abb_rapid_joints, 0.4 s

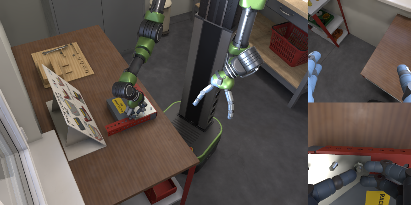R joints -17 32 45 21 -112 33, 549 -36 65, 0 0 -100, 97 -24 0, 8, tips 0 -13 128, 12 16 130, -12 7 127. L joints 28 3 134 49 -108 80, 512 338 368, 62 16 -77, 12 -99 -11, 126, tips 0 75 145, 12 -74 147, -12 -74 147. Torso joints 773. Base. Camera 1267 600 1229, -54 -39 -74, -63 78 4
T_ROB_R: MoveAbsJ [-17.3,32.4,45.4,21.2,-111.8,33.2], vmax, fine, tool0;
T_ROB_R: g_MoveTo 7.6;
T_ROB_R: Set_thumb [0.0,-13.3,128.1];
T_ROB_R: Set_index [11.5,15.9,130.5];
T_ROB_R: Set_middle [-11.5,6.9,127.3];
T_ROB_L: MoveAbsJ [28.2,3.1,134.1,48.6,-108.0,80.3], vmax, fine, tool0;
T_ROB_L: g_MoveTo 126.1;
T_ROB_L: Set_thumb [0.0,75.2,145.4];
T_ROB_L: Set_index [11.5,-74.1,146.5];
T_ROB_L: Set_middle [-11.5,-74.1,146.5];
Set_torso [772.6];
Set_base [0.0,0.0,0.0];

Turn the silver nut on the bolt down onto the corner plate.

T_ROB_R: MoveAbsJ [-24.3,35.8,39.8,-14.1,-112.6,-22.1], vmax, fine, tool0;
T_ROB_R: g_MoveTo 15.0;
T_ROB_R: Set_thumb [0.0,-17.1,129.1];
T_ROB_R: Set_index [11.5,15.8,130.5];
T_ROB_R: Set_middle [-11.5,15.4,130.6];
T_ROB_L: MoveAbsJ [28.2,3.0,134.2,48.7,-108.0,80.3], vmax, fine, tool0;
